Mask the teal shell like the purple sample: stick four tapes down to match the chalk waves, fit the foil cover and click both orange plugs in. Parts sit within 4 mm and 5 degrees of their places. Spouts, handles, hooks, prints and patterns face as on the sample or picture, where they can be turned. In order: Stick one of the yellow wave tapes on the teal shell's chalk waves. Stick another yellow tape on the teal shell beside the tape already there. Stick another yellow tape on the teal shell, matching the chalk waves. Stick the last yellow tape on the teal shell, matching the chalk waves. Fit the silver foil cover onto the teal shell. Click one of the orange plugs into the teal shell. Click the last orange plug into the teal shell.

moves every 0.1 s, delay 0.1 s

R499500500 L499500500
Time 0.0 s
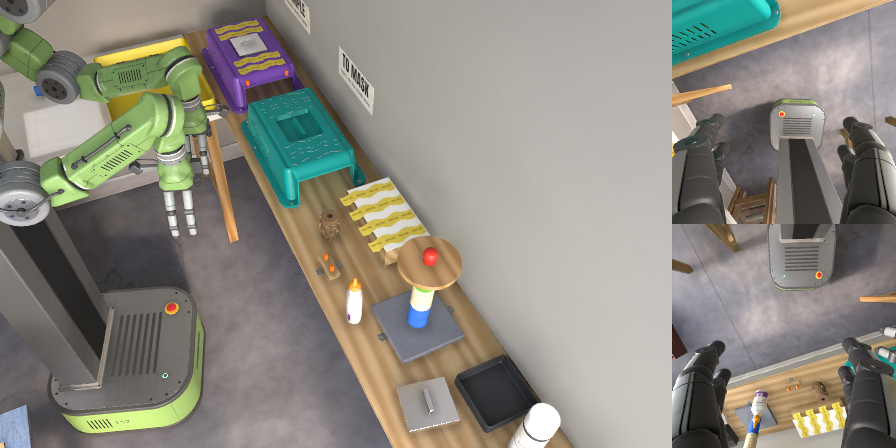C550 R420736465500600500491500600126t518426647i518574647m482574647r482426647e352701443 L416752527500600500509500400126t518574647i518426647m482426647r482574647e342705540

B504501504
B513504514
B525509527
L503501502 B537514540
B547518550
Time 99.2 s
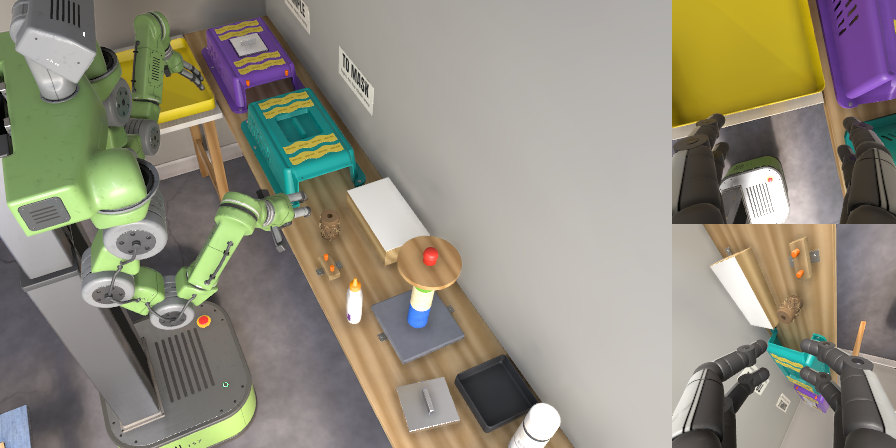C550 R477760479538568563415552495036t518474647i518526647m482527647r482474647e408779431 L380776626503596527599492515126t518574647i518426647m482426647r482574647e370758548

B487459500
B490470500
B494482500
hold
hold
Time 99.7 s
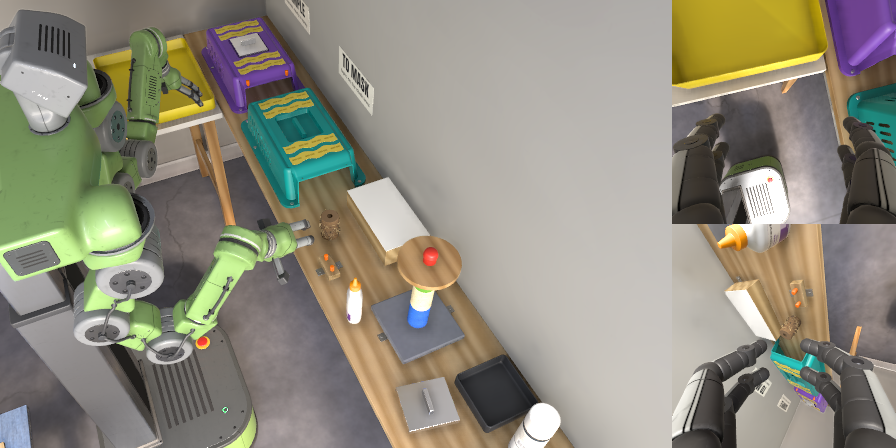C550 R479760460538568563415552496036t518474647i518526647m482527647r482474647e410779410 L381776608503596528599492515126t518574647i518426647m482426647r482574647e372759528

hold
hold
hold
hold
hold
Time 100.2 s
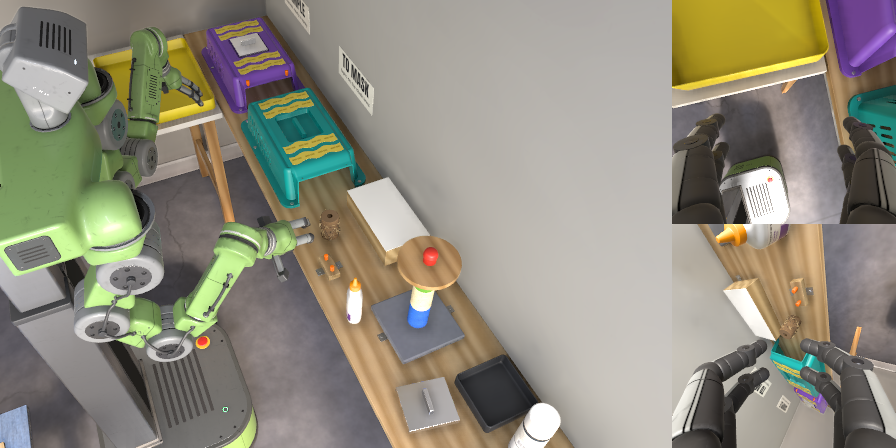C550 R479760462538568563415552495036t518474647i518526647m482527647r482474647e411778410 L381776609503596527599492515126t518574647i518426647m482426647r482574647e372758528

hold
hold
R509499489499500500500
R520499477497500501500
R530500467496501502500
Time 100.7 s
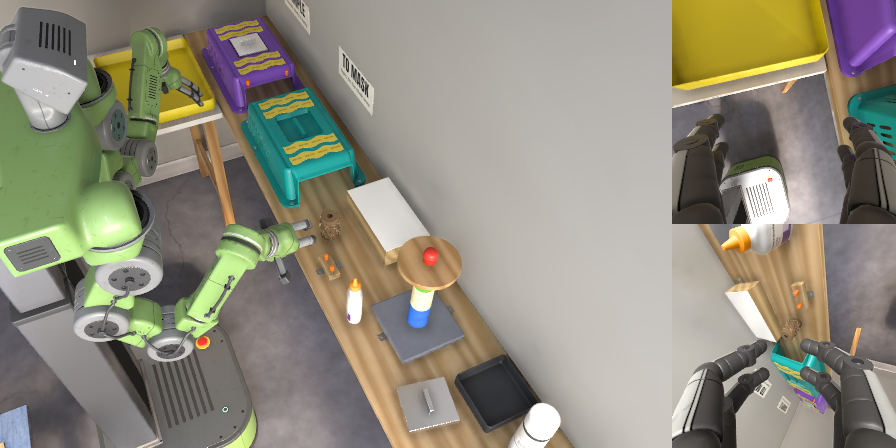C550 R481760459538569562415552495036t518474647i518526647m482527647r482474647e411778410 L381777609503596527599492515126t518574647i518426647m482426647r482574647e372758528

R535500462495501502500
R537499459495501501500
R537499458495501501500
R537499458495501501500
R537499458494501502500
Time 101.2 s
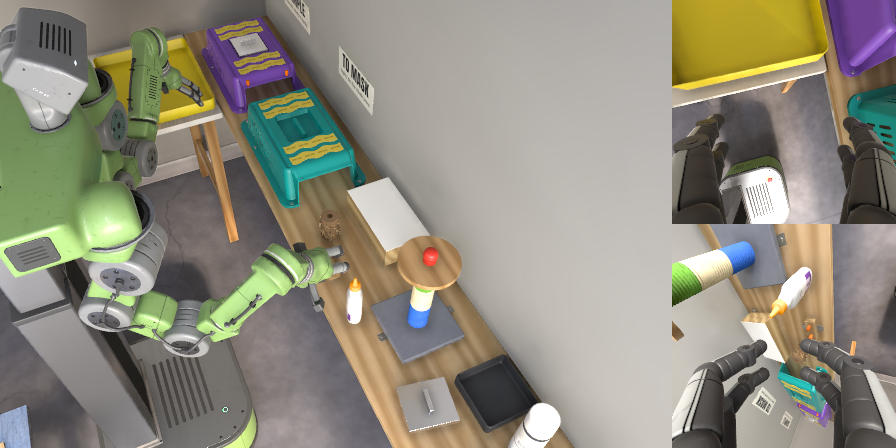C550 R499760439536575556413548491036t518474647i518526647m482527647r482474647e424771409 L381777609503596527599492515126t518574647i518426647m482426647r482574647e372758528

R538499458494501502500
R538500458494501501500
R538501459494501502500
R537503459494501503500
R537508459494501506500
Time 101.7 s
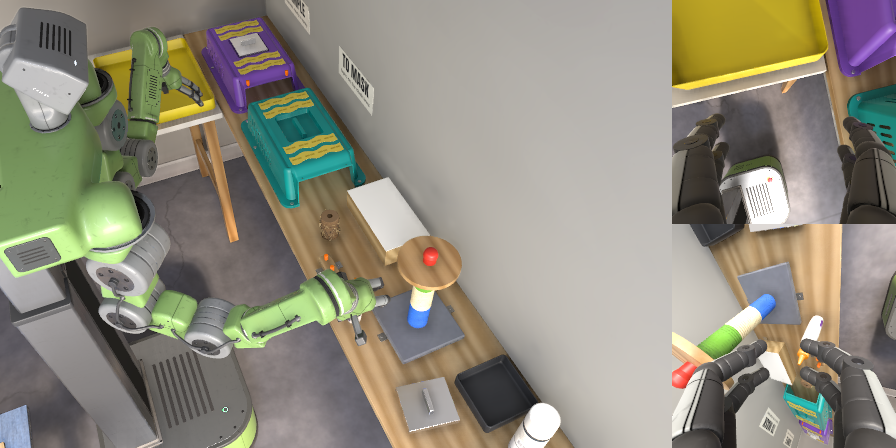C550 R519760417532582548410542487036t518474647i518526647m482527647r482474647e439759402 L381777609503596527599492515126t518574647i518426647m482426647r482574647e372758528

R537513459494501508500
R536516460494502511500
R536519461493502512500
R536520461493501513500
R535521462493501512500
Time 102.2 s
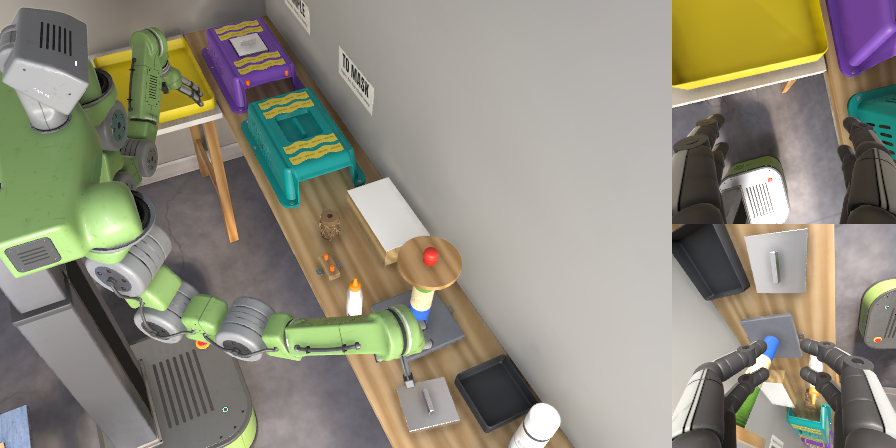C550 R537768396516590540404523485036t518474647i518526647m482527647r482474647e458745394 L381776609503596527599492515126t518574647i518426647m482426647r482574647e372758528

R533519464493501512500
R530518467494501511500
R524513473495501508500
R518510480496501505500
R510505490497501502500
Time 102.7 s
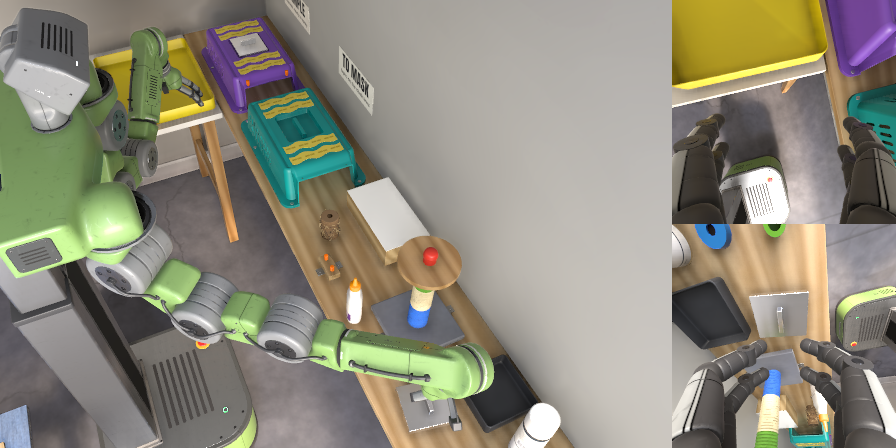C550 R551778378496594533401501485036t518474647i518526647m482527647r482474647e480728384 L382776609503596527599492515126t518574647i518426647m482426647r482574647e372758528

hold
hold
hold
hold
hold
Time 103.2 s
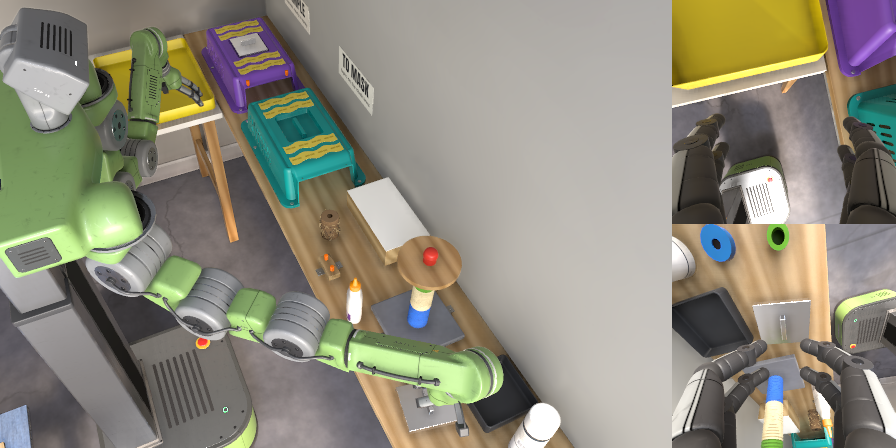C550 R553779376496595531401500485036t518474647i518526647m482527647r482474647e483725383 L381776609503596527599492515126t518574647i518426647m482426647r482574647e372758528

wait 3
R498498501
hold
R498499501
hold
hold
R498509505498499500500t500503500i500498500m500498500r500502500
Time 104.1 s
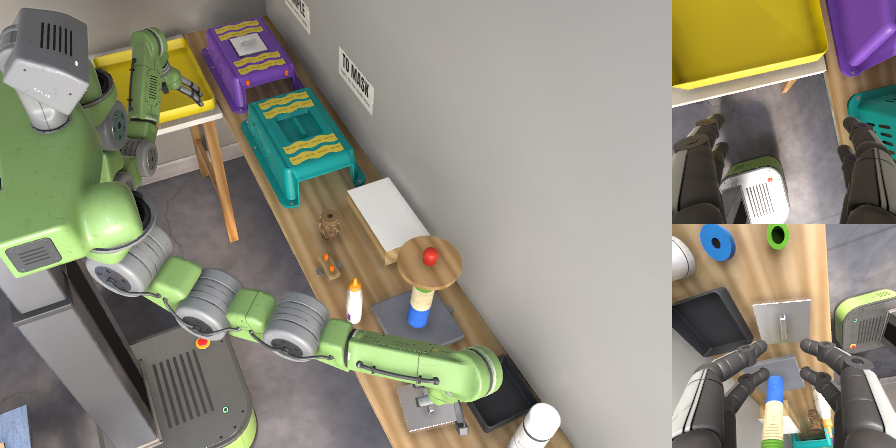C550 R553779377496595531401500485036t518474647i518526647m482527647r482474647e483725383 L381776609503596527599492515126t518574647i518426647m482426647r482574647e372758528

R497520511496498499500t500504499i500494499m500494499r500505499
R496531516494497499500t500513496i500482494m500481494r500518494
R496535517493497499500t500503499i500496499m500496499r500504499
R497536514493497499500t500497501i500504501m500504501r500496501
R498534509494498499500r500492503
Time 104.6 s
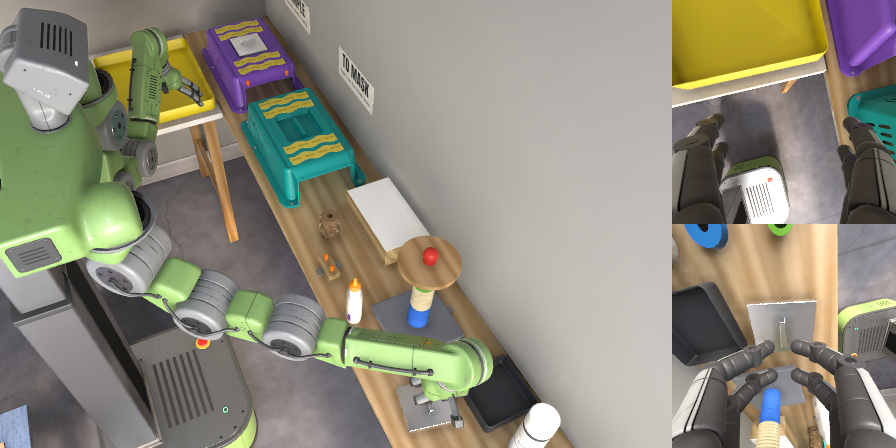C550 R552792383495597522402500481018t518482645i518516644m482516644r482484644e480738390 L382776609503596527599492515126t518574647i518426647m482426647r482574647e372758528

R498530504496499499500i500505502m500505502
R499525502
R499520501499500499500
R499514500
R498507500
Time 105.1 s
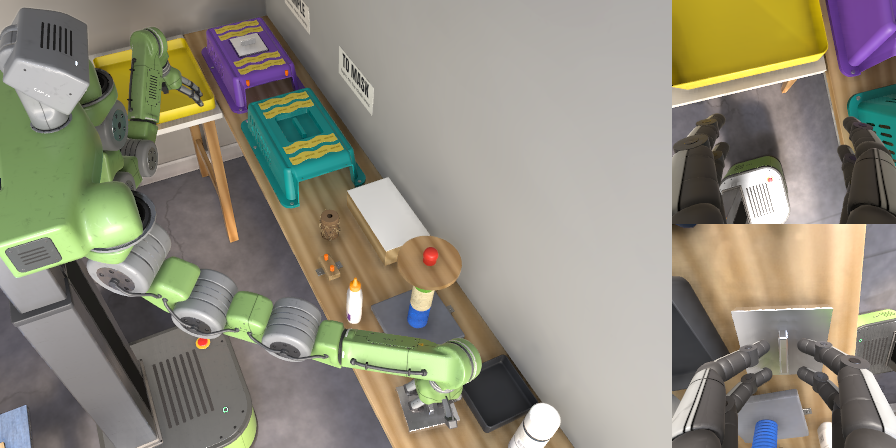C550 R552805384496598517402499480030t518477646i518523647m482523647r482478646e480744392 L381776609503596527599492515126t518574647i518426647m482426647r482574647e372758528

hold
hold
hold
hold
R500500499
hold
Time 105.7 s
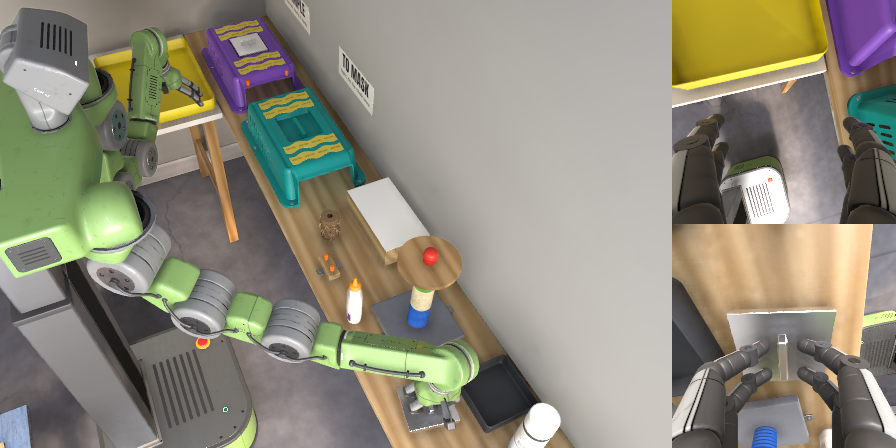C550 R552807384496599517402500480029t518477646i518523647m482523647r482478646e479745392 L381776609503596527599492515126t518574647i518426647m482426647r482574647e372758528

Ri500501500
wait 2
Rt500504500i500496500m500494500r500504500
hold
Rt500505500i500495500m500494500r500505500
Rt500505500i500495500m500494499r500505500
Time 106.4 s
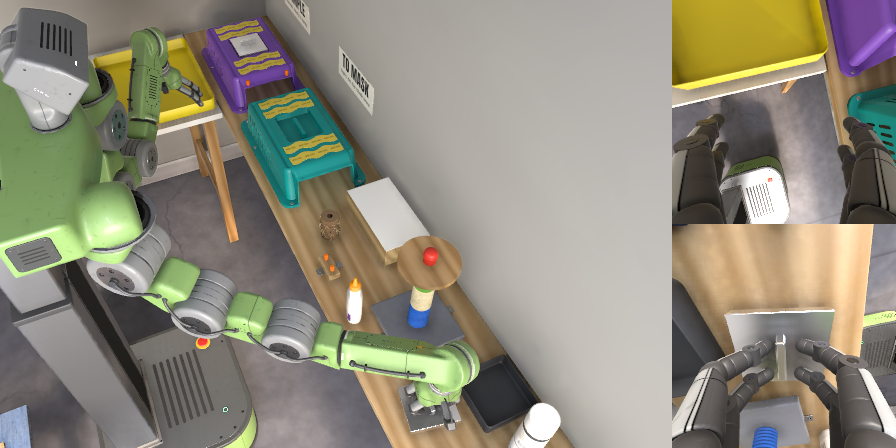C550 R552807384496599517402500480024t518481646i518520646m482519647r482481646e479745392 L381776609503596527599492515126t518574647i518426647m482426647r482574647e372758528

Rm500494499r500504500
Rt500505500i500496500m500495500r500505500
Rt500505500i500495500m500496500r500505500
Rt500505500m500496500r500505500
Rt500505500i500495500m500499500r500505500
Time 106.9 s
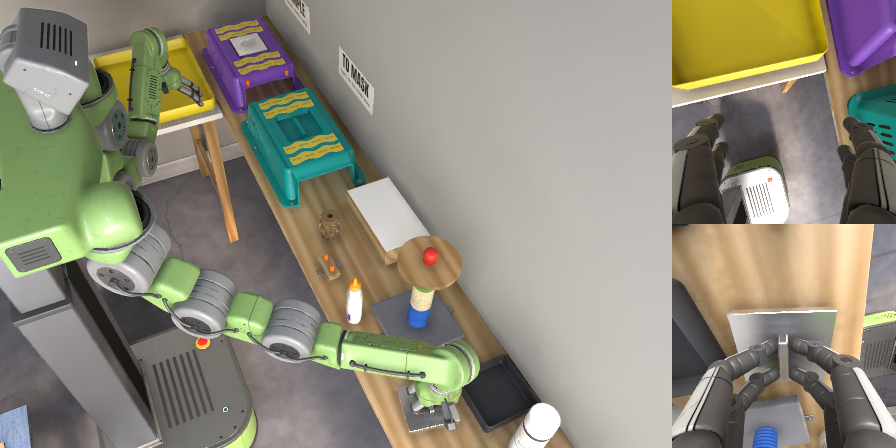C550 R552807384496599517402500480011t518487647i518514646m482512647r482487647e479745392 L381776609503596527599492515126t518574647i518426647m482426647r482574647e372758528

Rt501500500i500495500r500501500
Rt500503499i500495498m500494498r500505498
Rt500508496i500488495m500486494r500512494
Rt500514493i500483491m500480490r500520490
Rt500514493i500482491m500480490r500520490
Rt500513494
hold
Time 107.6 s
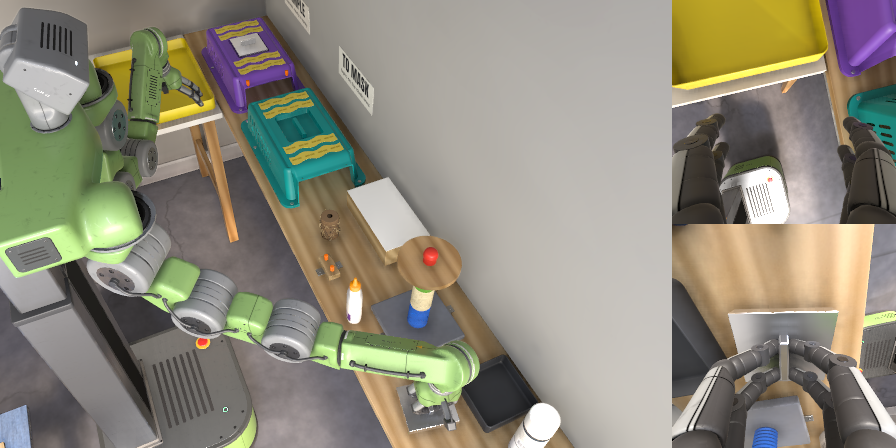C550 R552807384496599517402500480005t518490646i518511646m482511646r482489646e479745392 L381776609503596527599492515126t518574647i518426647m482426647r482574647e372758528

hold
R498488500
R497476500500502499500
R494461501501505498500
R490453502501508498500
R488446503501511497500
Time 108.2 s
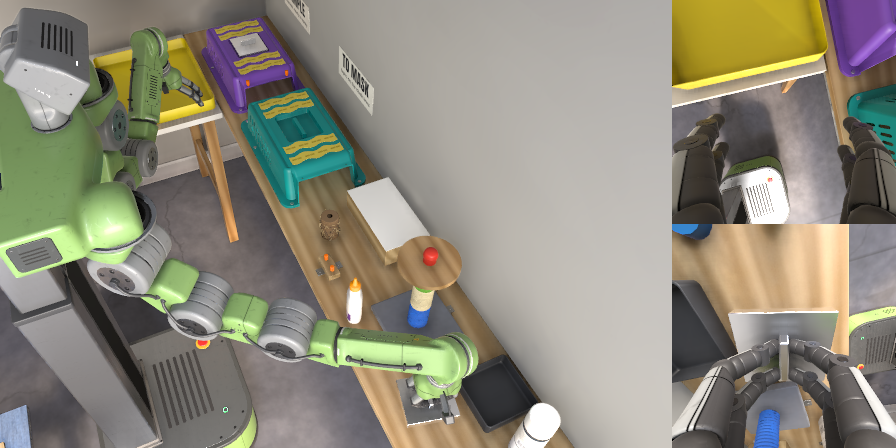C550 R551796384499598517401502484005t518490646i518511646m482511646r482489646e477744392 L382776609503596527599493515126t518574647i518426647m482426647r482574647e372758528

R487444503502512497500
R486443503502512498500
R486443503502512497500
R483447506502512494500
R480453509502511491500
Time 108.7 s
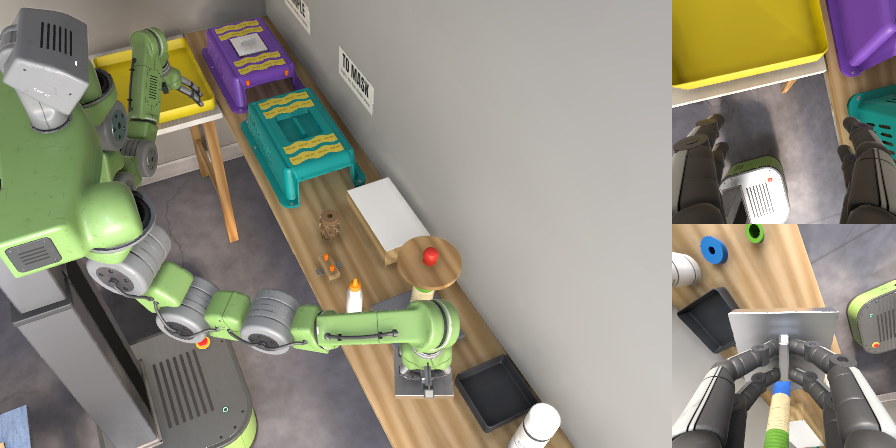C550 R544768386510598519401509506005t518490646i518511646m482511646r482489646e470737393 L381776609503596527599492515126t518574647i518426647m482426647r482574647e372758528

R476464512502510487500
R475475516502508484500
R473483521503508484500
R471486527504508485500
R470491537506509490500
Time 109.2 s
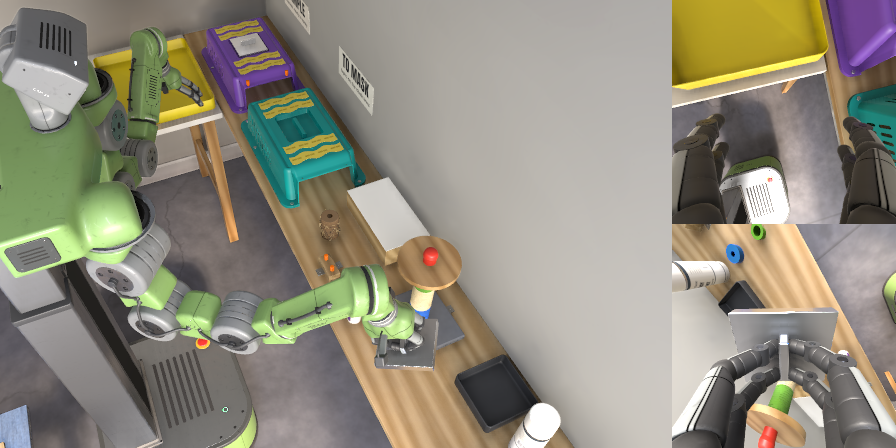C550 R531752396541590518410536525005t518490646i518511646m482511646r482489646e452749399 L381776609503596527599492515126t518574647i518426647m482426647r482574647e372758528

R472495546509509496500
R474498551511509502500
R475500552511509504500
R475500552511510505500
R475500551511510505500
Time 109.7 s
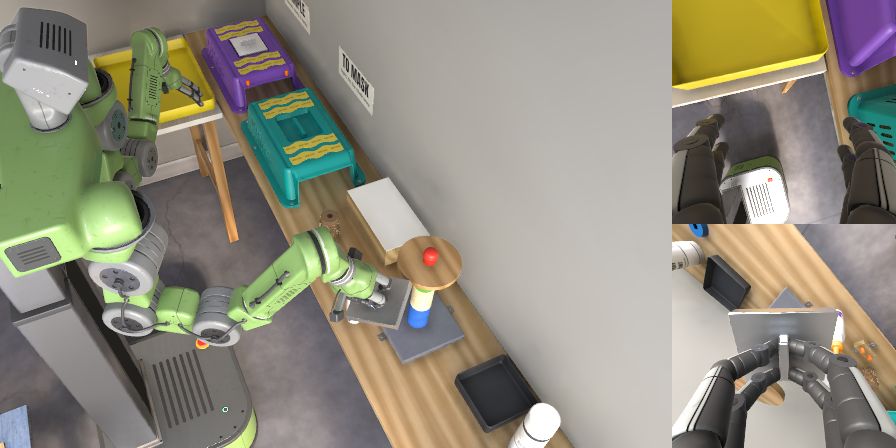C550 R520751419546586524416533543005t518490646i518511646m482511646r482489646e442755407 L381777609503596527599492515126t518574647i518426647m482426647r482574647e372758528

R475500552512509505500e479499514 Le500501500
R476501553512509505500t500511495i500480491
R476500552512509505500
R476500551511509505500e493510513
R476500551511509505500e491506513
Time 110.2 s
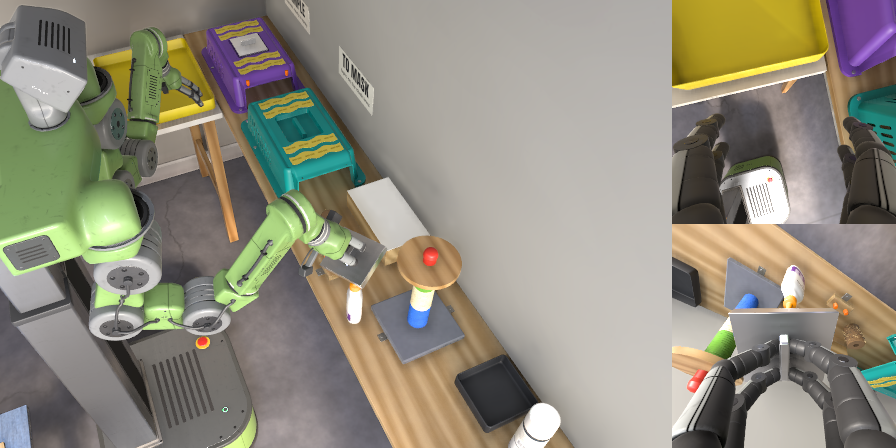C550 R508751447544584533424516563005t518490646i518512646m482511646r482490646e434758415 L381777609503596527599492515126t518574647i518426647m482426647r482574647e372759528

R475500551510509505500e491504514
R475499551508509506500e495501516
R475499551506510507500e495495518
R476499551504511508500
R476499551502511509500
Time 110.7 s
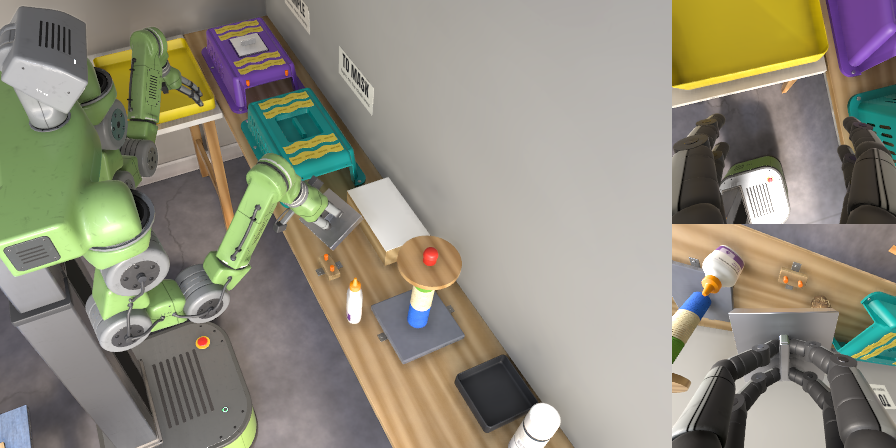C550 R496751474542584536436499576005t518490646i518511646m482511646r482490646e430759423 L381776609503596527599492515126t518574647i518426647m482426647r482574647e372759528

R476499551502510509500
R476498550502510509500
R477499548501510508500
R479499545501509508500
R483499536501507507500
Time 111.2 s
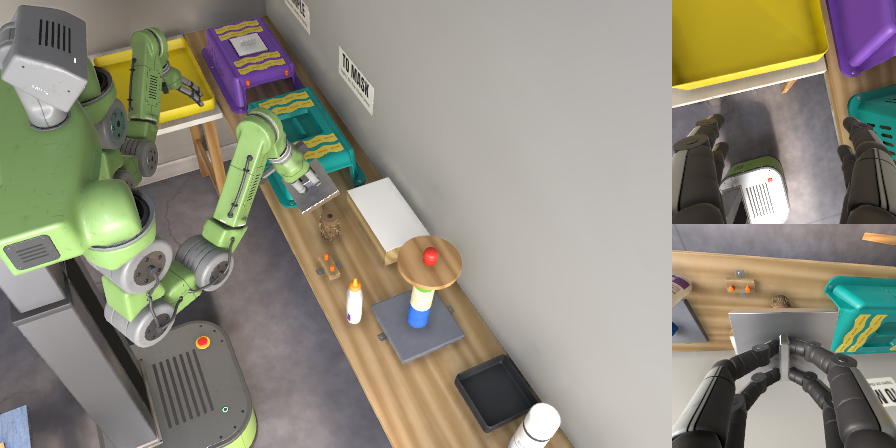C550 R484751501535589530452489587005t518490646i518511646m482511646r482490646e431752438 L381777609503596527599492515126t518574647i518426647m482426647r482574647e372759528

R488498524501505505500
R494499511501503502500
R498499503
hold
R500499498501499500500
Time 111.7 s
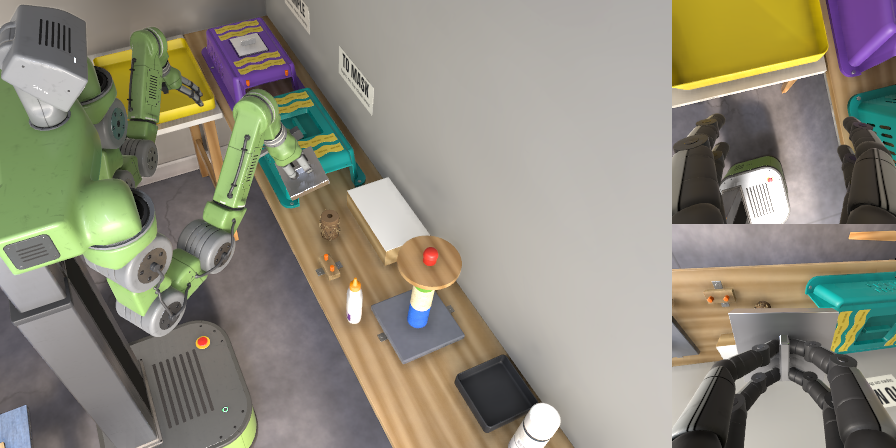C550 R480751511531591528459486590005t518490646i518511646m482511646r482490646e431748446 L381777609503596527599492515126t518574647i518426647m482426647r482574647e372759528

hold
hold
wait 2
R500499498
R500499497
hold
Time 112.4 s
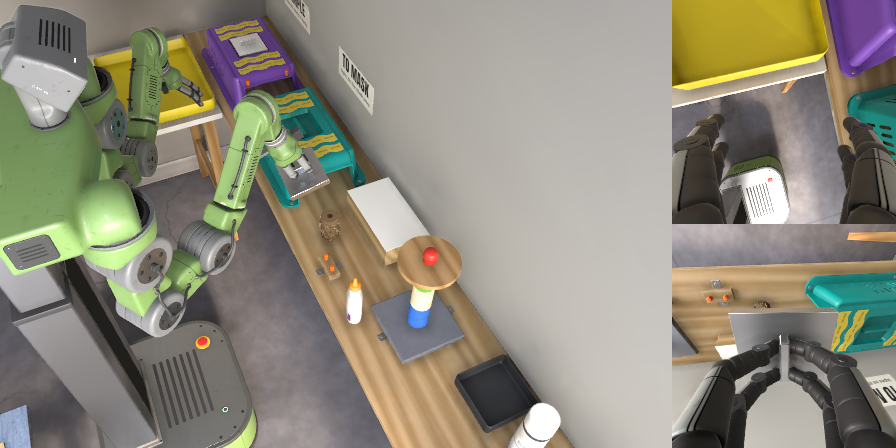C550 R480751510531590529458486590005t518490646i518511646m482511646r482490646e432748446 L381777609503596527599492515126t518574647i518426647m482426647r482574647e372759528

hold
hold
B500503500
B500511500
B500524500
B500536500
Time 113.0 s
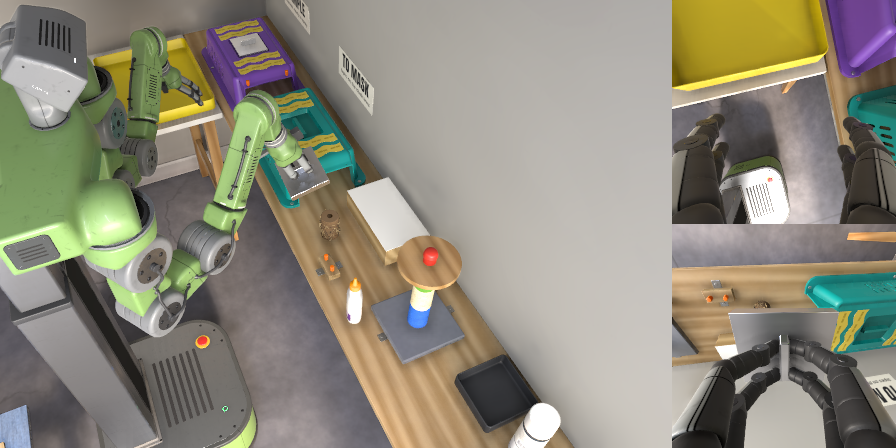C550 R480751511531590529458485590005t518490646i518511646m482511646r482490646e431748447 L381776610503596527599492515126t518574647i518426647m482426647r482574647e372759530

B500546500
B500553500
B500557500
B500558500
B500555500
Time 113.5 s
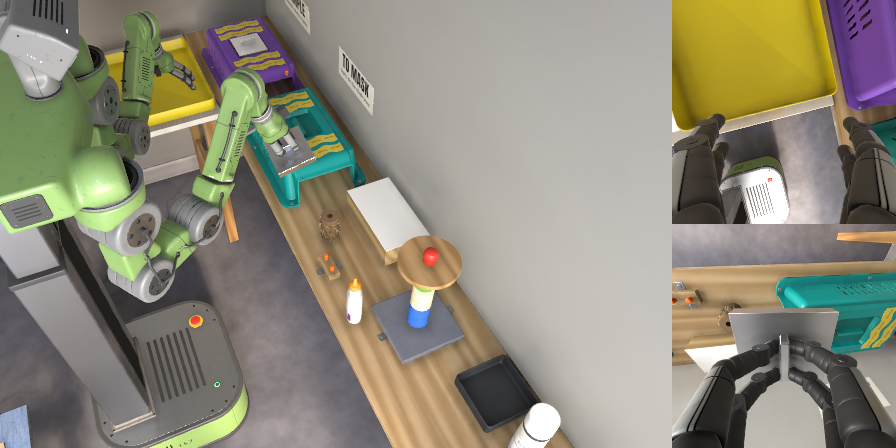C550 R470751534531591529458486590005t518490646i518511646m482511646r482490646e421748469 L371777633503596527599492515126t518574647i518426647m482426647r482574647e362759551

B500549500
Ri501480490m501481491r501519491 B500540500
B500530500
B500518500
hold
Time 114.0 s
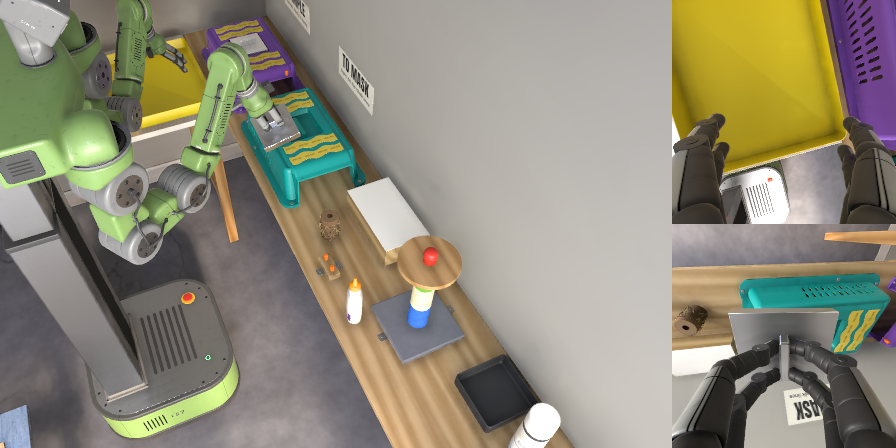C550 R460751557531591529458486590005t518490646i518511646m482511646r482490646e411749492 L361777656503596527599492515126t518574647i518426647m482426647r482574647e352758574

hold
hold
hold
hold
hold
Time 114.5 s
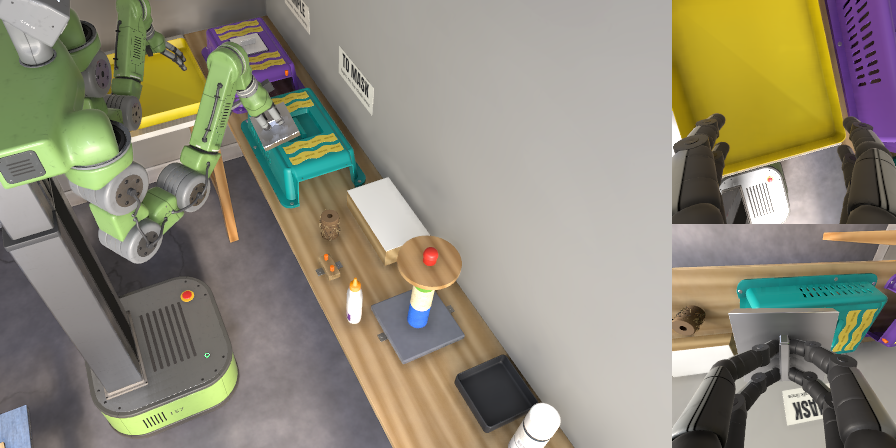C550 R460751556531590529459485590005t518490646i518511646m482511646r482489646e411749492 L362776655503596527599492515126t518574647i518426647m482426647r482574647e352759574

hold
hold
hold
hold
R505505509498500501500
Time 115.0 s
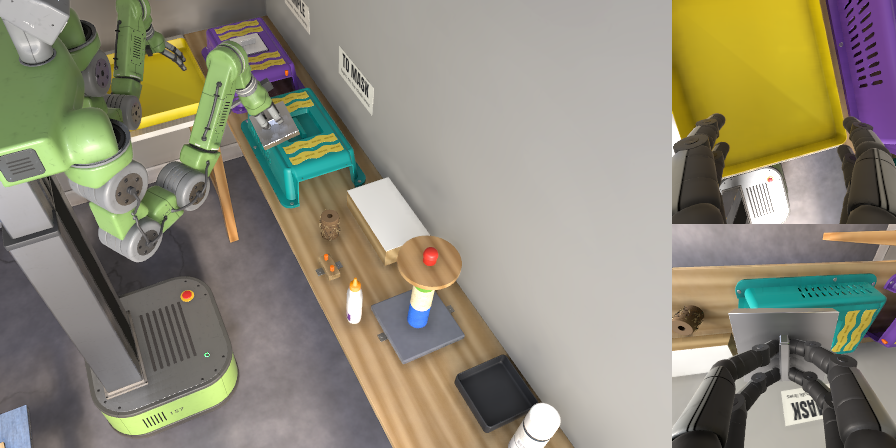C550 R460751556531590529458485590005t518490646i518511646m482511646r482490646e411748492 L361776655503596527599492515126t518574647i518426647m482426647r482574647e352759574

R511512521496500502500e509494516
R516518531495500503500e513490523
R519522536495500504500e516490528
R521524539494500504500
R522524540494500504500
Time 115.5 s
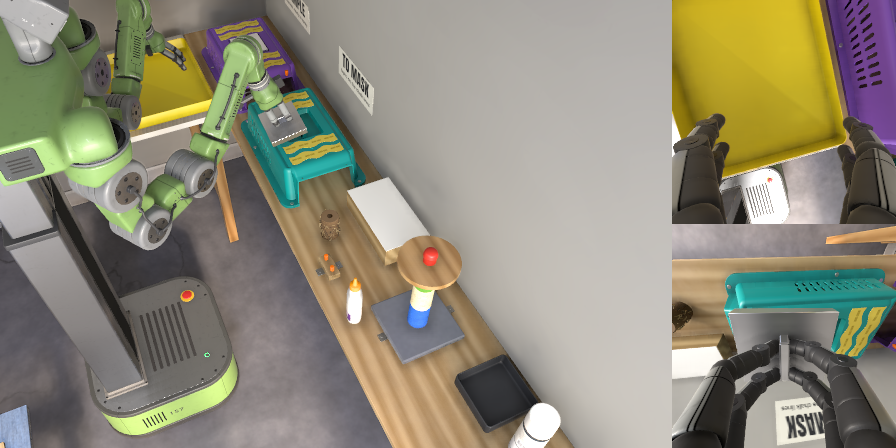C550 R466758568527594522459490591005t518490646i518511646m482511646r482490646e417745501 L361777656503596527599492515126t518574647i518426647m482426647r482574647e352759574

R521523540495500504500
R520523539495500504500
R513521536495500504500
R504517531496500503500
R496513524498500502500t499511495i501480490m501481492r501519492
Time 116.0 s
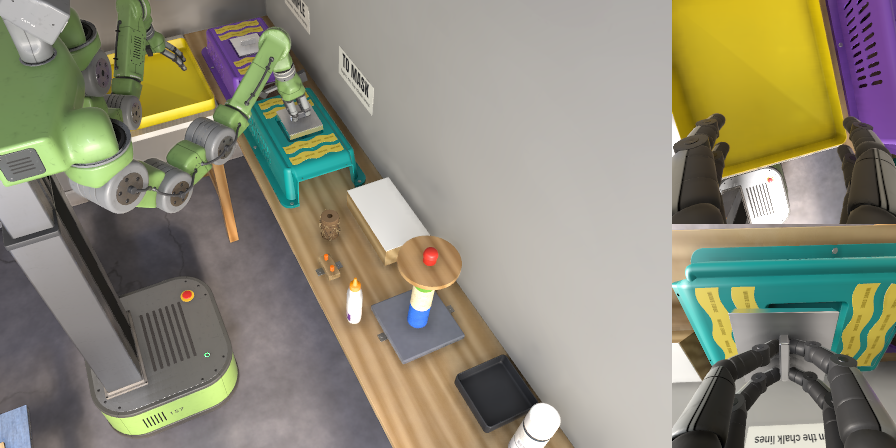C550 R477771588518598510460498592005t518490646i518511646m482511646r482490646e427734519 L361777656503596527599492515126t518574647i518426647m482426647r482574647e352759574

R493509517499500501500i501480490m501481492r501519492
R495505509i501480490m501481491r501519491
hold
hold
hold
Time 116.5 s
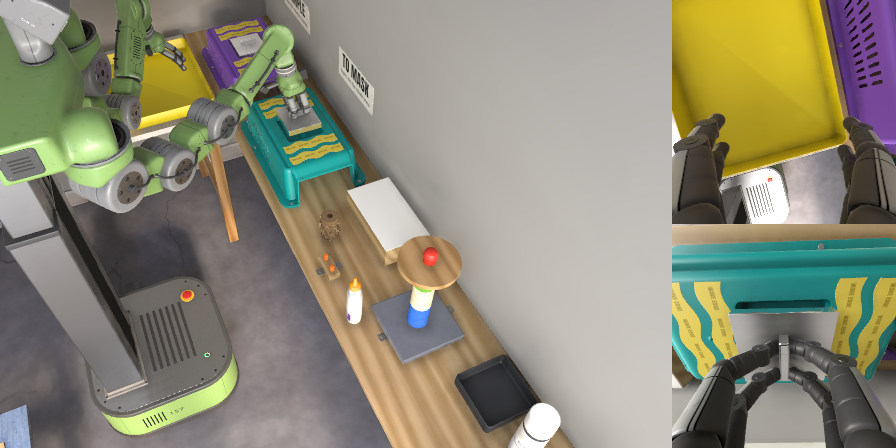C550 R475776596516598507460500592005t518490646i518511646m482511646r482490646e428727526 L361777656503596527599492515126t518574647i518426647m482426647r482574647e352759574

R499505500500499500500
R498512501500498500500
R497516500
R498516499
R499513499
